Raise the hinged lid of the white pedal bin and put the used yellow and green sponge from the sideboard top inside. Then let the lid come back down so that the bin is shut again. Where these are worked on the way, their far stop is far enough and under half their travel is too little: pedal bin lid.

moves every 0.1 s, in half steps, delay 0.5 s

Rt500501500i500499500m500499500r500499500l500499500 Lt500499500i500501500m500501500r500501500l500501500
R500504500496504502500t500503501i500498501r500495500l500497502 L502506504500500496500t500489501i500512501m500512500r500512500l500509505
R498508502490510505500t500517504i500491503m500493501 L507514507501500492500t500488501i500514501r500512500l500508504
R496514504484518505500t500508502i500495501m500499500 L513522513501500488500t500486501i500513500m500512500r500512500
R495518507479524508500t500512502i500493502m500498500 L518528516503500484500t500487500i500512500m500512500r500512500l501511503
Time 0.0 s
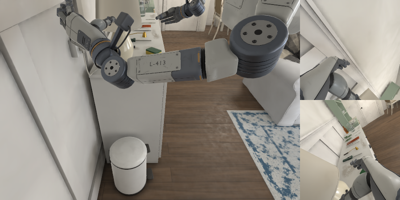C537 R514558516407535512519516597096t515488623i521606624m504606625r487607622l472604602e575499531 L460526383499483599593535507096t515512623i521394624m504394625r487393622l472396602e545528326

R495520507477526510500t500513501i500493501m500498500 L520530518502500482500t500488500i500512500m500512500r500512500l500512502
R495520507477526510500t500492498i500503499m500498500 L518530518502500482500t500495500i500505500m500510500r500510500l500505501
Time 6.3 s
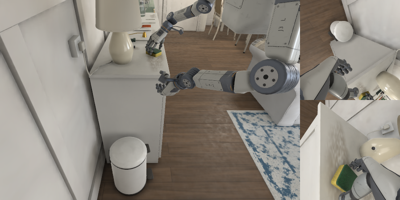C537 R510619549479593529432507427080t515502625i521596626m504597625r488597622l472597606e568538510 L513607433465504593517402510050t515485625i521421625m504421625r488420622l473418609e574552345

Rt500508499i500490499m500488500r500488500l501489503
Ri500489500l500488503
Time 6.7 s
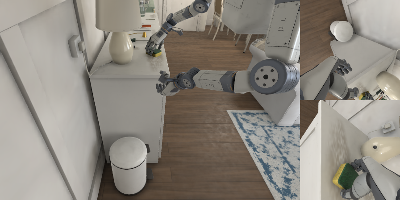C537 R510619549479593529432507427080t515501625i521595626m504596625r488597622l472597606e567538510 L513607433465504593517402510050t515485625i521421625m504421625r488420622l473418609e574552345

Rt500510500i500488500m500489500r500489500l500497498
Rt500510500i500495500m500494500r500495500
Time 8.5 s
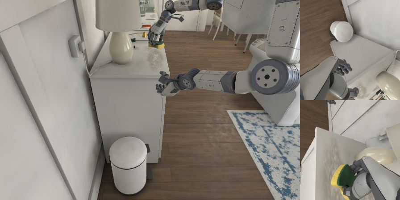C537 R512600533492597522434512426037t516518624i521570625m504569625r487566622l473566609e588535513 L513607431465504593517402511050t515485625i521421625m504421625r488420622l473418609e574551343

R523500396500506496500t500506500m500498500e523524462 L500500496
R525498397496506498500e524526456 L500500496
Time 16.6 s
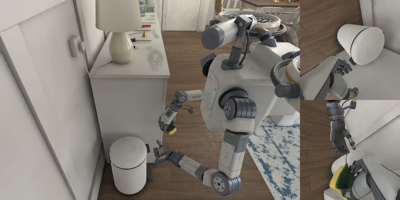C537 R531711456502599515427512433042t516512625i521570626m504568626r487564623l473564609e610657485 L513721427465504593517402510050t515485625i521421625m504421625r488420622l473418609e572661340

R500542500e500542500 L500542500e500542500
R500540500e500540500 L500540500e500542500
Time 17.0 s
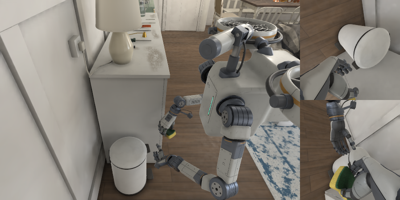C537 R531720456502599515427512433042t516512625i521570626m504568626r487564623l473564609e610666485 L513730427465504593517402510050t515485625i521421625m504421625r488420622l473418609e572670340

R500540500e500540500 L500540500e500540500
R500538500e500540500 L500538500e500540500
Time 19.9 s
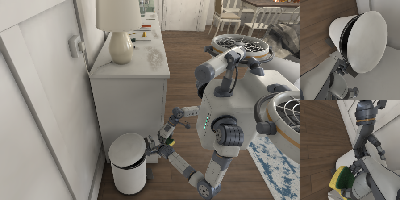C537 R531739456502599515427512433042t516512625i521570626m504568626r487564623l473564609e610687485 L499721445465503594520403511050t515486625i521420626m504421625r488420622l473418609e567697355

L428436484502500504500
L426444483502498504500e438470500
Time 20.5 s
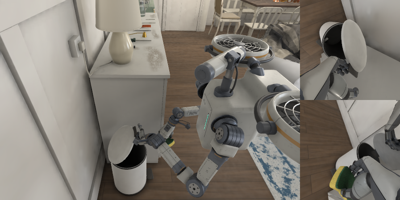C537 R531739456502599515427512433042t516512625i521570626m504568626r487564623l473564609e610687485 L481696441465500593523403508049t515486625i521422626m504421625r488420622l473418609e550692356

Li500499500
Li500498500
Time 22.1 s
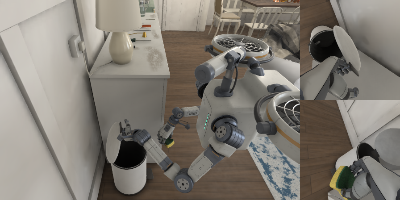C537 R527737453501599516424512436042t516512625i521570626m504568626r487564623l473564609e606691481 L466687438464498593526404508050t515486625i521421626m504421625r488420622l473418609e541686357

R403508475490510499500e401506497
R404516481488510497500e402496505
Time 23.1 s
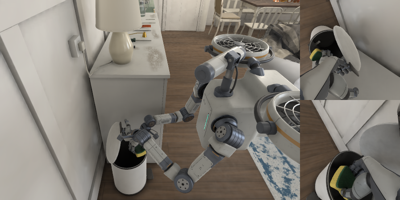C537 R480743437507600503413508451042t516512625i521570626m504568626r487564623l473564609e556695476 L466687438464498593525404508050t515486625i521421626m504421625r488420622l473418609e541686357

R509580513499524494500
R513570511502524498500
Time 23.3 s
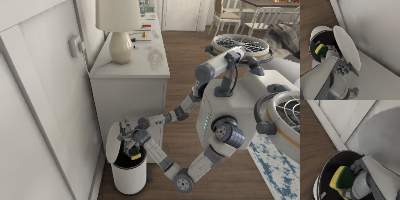C537 R473754437514599498411512457042t516512625i521570626m504568626r487564623l473564609e549692475 L466687438464498593525404508050t515486625i521421626m504421625r488420622l473418609e541686357

R513560509502522500500
R509534505500512500500
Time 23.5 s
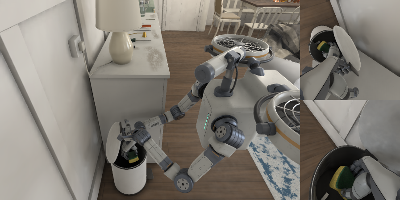C537 R472764439518598495408515463042t516512625i521570626m504568626r487564623l473564609e545691472 L466687438464498593526404508050t515486625i521421626m504421625r488420622l473418609e541686357

R502510502500504500500
hold
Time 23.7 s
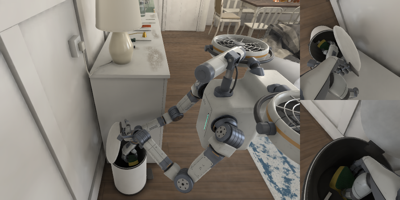C537 R473770440520598494406517469042t516512625i521570626m504568626r487564623l473564609e542690468 L466687438464498593525404508050t515486625i521421626m504421625r488420622l473418609e541686357

hold
Rt499507499i500498500
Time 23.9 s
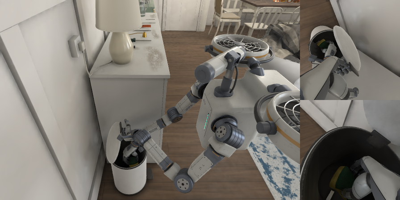C537 R474779441520598492404518479042t516512625i521570626m504568626r487564623l473564609e540689464 L466687438464498593526404508050t515486625i521421626m504421625r488420622l473418609e541686357

Rt499503499i500503500m500504500r500505500l499506501
Rt499497499i500512500m500514500r500517500l499516502
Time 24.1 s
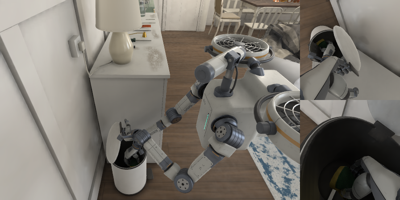C537 R474781441520598491403518481042t516512625i521570626m504568626r487564623l473564609e540688464 L466687438464498593526404508050t515486625i521421626m504421625r488420622l473418609e541686357

Rt499493500i500517500m500514500r501521499l499524499
Rt500494500i500514499m500516499r501515499l500516498
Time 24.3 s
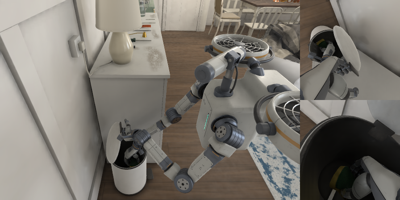C537 R474781441520598491403518481042t516512625i521570626m504568626r487564623l473564609e540688463 L466687438464498593526404507050t515486625i521421626m504421625r488420622l473418609e541686357

Rt500495500i500508499m500512498r501511499l502507498
Rt500498500i500502500m500505499r500505499l502502500
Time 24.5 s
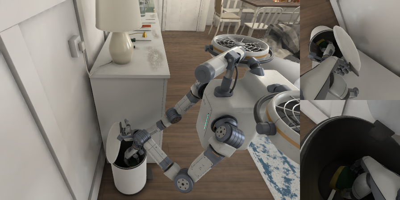C537 R474780441520598492403518481043t516512625i521571626m504569626r487564623l473564609e540688463 L466687438464498593526404507050t515486625i521421626m504421625r488420622l473418609e541686357

hold
Rt500501500l500501500
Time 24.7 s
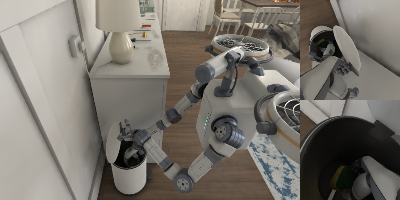C537 R474781441520598492403518481059t515508624i521583626m504581626r487580623l471581611e540688463 L466687438464498593526404507050t515486625i521421626m504421625r488420622l473418609e541686357

Rl499503499
hold
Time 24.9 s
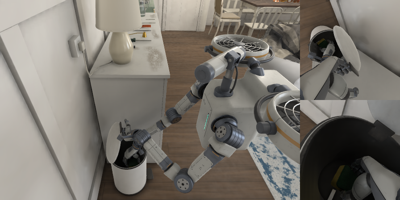C537 R474780441520598492403518481070t515504624i521590625m504590625r488587622l472588609e540688463 L466687438464498593526404507050t515486625i521421626m504421625r488420622l473418609e541686357

hold
R494498482510496505500
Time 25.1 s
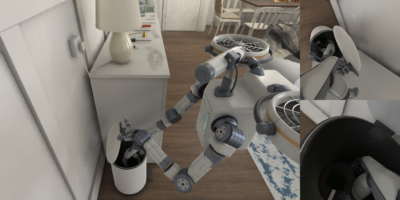C537 R474780441520598492403518481072t515503624i521590625m504591625r488590621l473589609e540688463 L466687438464498593526404507050t515486625i521421626m504421625r488420622l473418609e541686357

R487492463519492510500
R482482451524488516500m500499500
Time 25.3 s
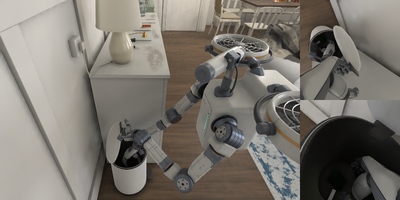C537 R474781441520598492403518481071t515504624i521590626m504590625r488590621l473589609e540688463 L466687438464498593526404507050t515486625i521421626m504421625r488420622l473418609e541686357

R484472457526488518500
R491454467524492516500e527516506
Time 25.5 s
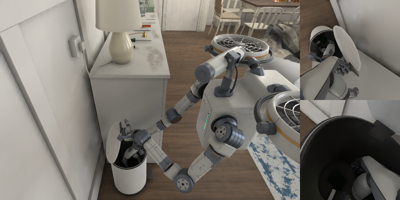C537 R474781441520598492403518481071t515504624i521590626m504590625r488590621l472592608e540688464 L466687438464498593526404507050t515486625i521421626m504421625r488420622l473418609e541686357

R498440478519496514500
R507428493513498513500
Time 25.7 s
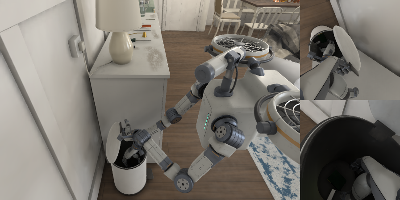C537 R474780439517598497403516480071t515504624i521590626m504590625r488590621l472592608e540688460 L466687438464498593526404508050t515486625i521421626m504421625r488420622l473418609e541686357

R515420513507502507500
R527416530500504504500e542516563
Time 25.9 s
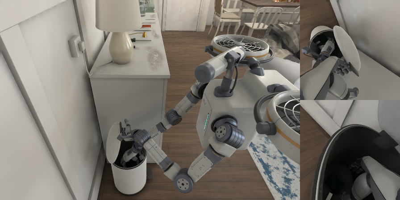C537 R471778434511599507403512477070t515504624i521590626m504590625r488590621l472592608e541689458 L466687438464498593526404508050t515486625i521421626m504421625r488420622l473418609e541686357

R537418537494506501500e543510572
R554428539494506499500
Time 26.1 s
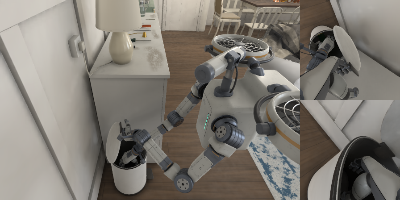C537 R470770431503598517403507476070t515504624i521590626m504589625r488590621l472592608e545691460 L466687438464498593526404507050t515486625i521421626m504421625r488420622l473418609e541686357

R568440540494504497500
R582456537495502492500 L510506503
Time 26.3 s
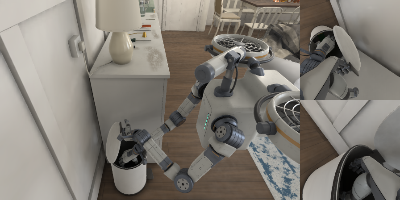C537 R471763431500598519403505476070t515504624i521590626m504589625r488590621l472592608e550694465 L466687438464498593526404507050t515486625i521421626m504421625r488420622l473418609e541686357

R589472534497500492500 L531516507
R595482532497500492500 L553530511498500498500
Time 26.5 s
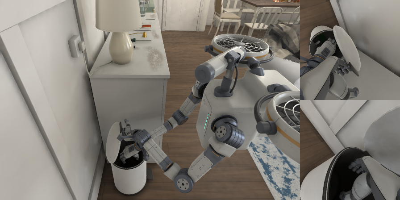C537 R476752436499598518402502479070t515504624i521590626m504589625r488590621l472592608e555695473 L466687438464498593526404507050t515486625i521421626m504421625r488420622l473418609e541686357

R599492527497500490500 L570544516498500496500
R599498525499498490500 L578558517
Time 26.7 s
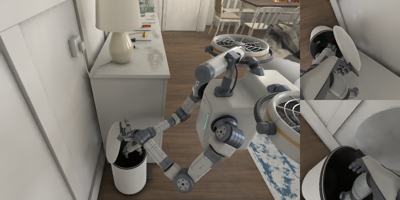C537 R483745440499599515402502480070t515504624i521590626m504589625r488590621l472592608e561696479 L466687438464498593526404507050t515486625i521421626m504421625r488420622l473418609e541686357

R600502523499496490500 L574566517498502498500
R598506521499496490500e564468544 L566570516498502496500e556518493
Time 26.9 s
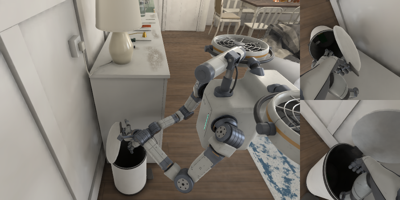C537 R490742442501599515402504481070t515504624i521590626m504589625r488590621l472592608e568696485 L468688438464498593526404507050t515486625i521421626m504421625r488420622l473418609e543688356

R598512519499496490500e562462543 L562576515
R594514516499496490500e558462537 L557584513498500496500
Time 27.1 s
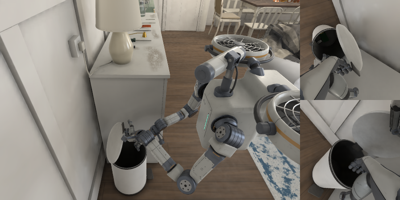C537 R503740446504599513402507480070t515504624i521590626m504589625r488590621l472592608e577695490 L477693440464499593524403509050t515486625i521421626m504421625r488420622l473418609e549691356

R577512513499498492500 L549588512498502496500
R551508509 L541588510
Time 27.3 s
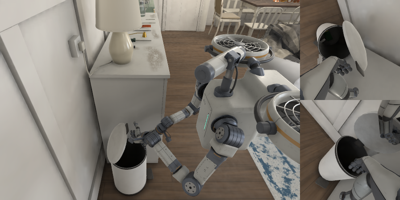C537 R512740448506599513403509480070t515504624i521590626m504589625r488590621l472592608e585692494 L483699442464500593524403509050t515486625i521421626m504421625r488420622l473418609e556694356

R522504504 L537592509498500498500
R504500500 L531588507498500496500
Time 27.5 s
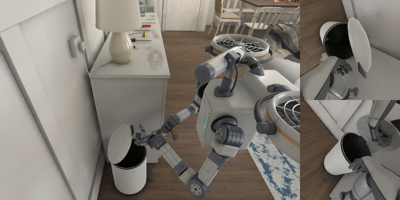C537 R523741450509599513403512478070t515504624i521590626m504589625r488590621l472592608e592688499 L490706444465501594523403509050t515486625i521421626m504421625r488420622l473418609e562696355

R500500500500498498500 L522584504e503500508
L512574501e491500507
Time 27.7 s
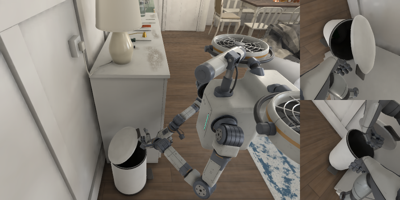C537 R533742452512598512404515477070t515504624i521590626m504589625r488590621l472592608e597684502 L496716445465502594521403510050t515486625i521421626m504421625r488420622l473418609e567697356

L502560500e487500507
L507544493i500501499
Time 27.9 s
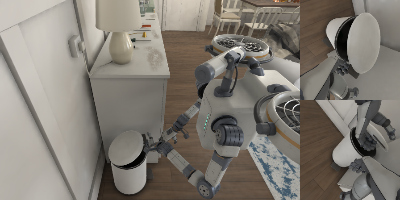C537 R537743453513598512404516477070t515504624i521590626m504589625r488590621l472592608e600682503 L501726446465502594521403510050t515486625i521421626m504421625r488420622l473418609e571698357

L520524476
L538512456
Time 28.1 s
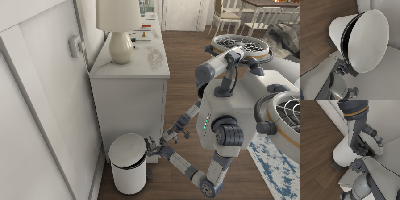C537 R537743453514598512404516476070t515504624i521590626m504589625r488590621l472592608e599682503 L504738447466503594520403511050t515486625i521420626m504421625r488420622l473418609e572698358

L553504441i500499500
L556502435
